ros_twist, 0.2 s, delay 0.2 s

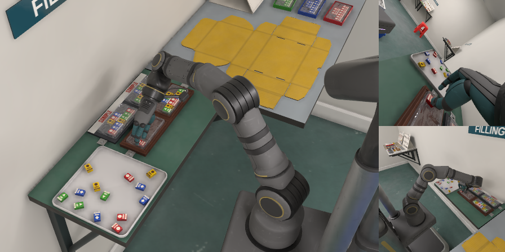R 470 -100 845, 14 22 -97, 13 96 24, 13, tips 13 22 104, 13 57 106, 5 37 62. Base. Camera 72 717 1829, 21 -66 -72, -95 -31 1

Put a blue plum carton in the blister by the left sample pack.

twist: {linear: {x: -0.079, y: 0.205, z: -0.006}, angular: {x: -0.33, y: 0.22, z: 0.13}}
gripper: {position: 0.013}
thumb: {thumb_x: 0.000, thumb_y: 0.000, thumb_z: 0.000}
index: {index_x: 0.000, index_y: 0.000, index_z: 0.000}
middle: {middle_x: 0.000, middle_y: 0.000, middle_z: 0.000}
cmd_vel: {linear: {x: 0.000, y: 0.000}, angular: {z: 0.00}}
